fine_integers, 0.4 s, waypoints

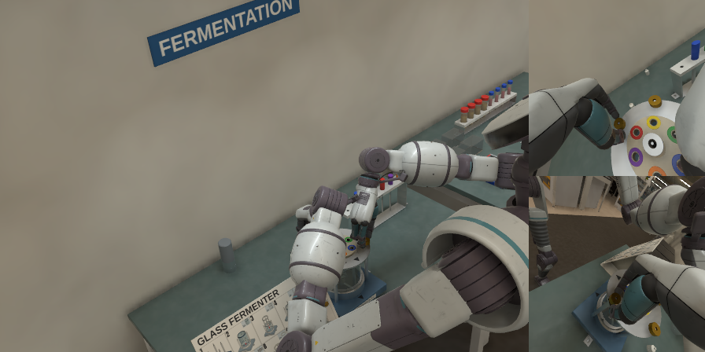R 563 -39 210, 0 2 -100, -33 95 2, 13, tips 21 35 153, 23 82 155, 8 55 93. L 674 83 214, 1 1 -100, -100 3 -1, 14, tips 21 -33 153, 23 -82 155, 9 -54 92. Base. Camera -386 929 1378, 70 -46 -55, -61 -78 -12
56258,-3876,20971,-5196,30978,269,1321,2119,3464,15314,2287,8181,15492,842,5469,9309,67420,8254,21418,-21829,22393,-87,1401,2086,-3342,15297,2296,-8180,15497,861,-5387,9219,0,0,0

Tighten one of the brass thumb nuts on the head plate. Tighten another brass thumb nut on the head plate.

56141,-4010,20974,3842,31112,133,0,2420,6627,14189,2801,5064,14291,848,5457,8715,67550,8263,21110,-14485,27700,-73,0,2335,-5247,14766,2643,-6136,14915,860,-5391,8825,-21,-30,-1
